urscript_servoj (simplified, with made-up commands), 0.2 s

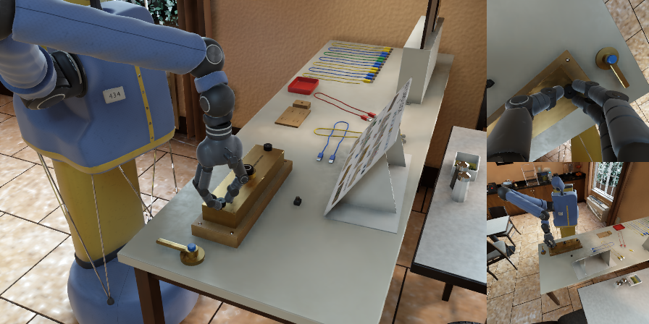R joints 131 28 -125 115 -64 27 -72, 684 -124 108, 0 -1 -100, -43 -90 0, 13, tips 0 -18 176, 15 17 178, -15 18 177. Torso joints 486. Base. Camera 1393 -814 816, -58 63 -52, 74 67 -1
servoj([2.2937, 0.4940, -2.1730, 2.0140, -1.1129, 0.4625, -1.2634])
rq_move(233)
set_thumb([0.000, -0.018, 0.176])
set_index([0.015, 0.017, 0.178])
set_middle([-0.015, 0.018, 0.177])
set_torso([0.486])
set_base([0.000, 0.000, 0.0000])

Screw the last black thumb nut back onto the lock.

servoj([2.2689, 0.5077, -2.1399, 2.0099, -1.1479, 0.4554, -0.8439])
rq_move(255)
set_thumb([0.000, -0.011, 0.173])
set_index([0.015, 0.013, 0.176])
set_middle([-0.015, 0.013, 0.176])
set_torso([0.487])
set_base([0.000, 0.000, -0.0003])
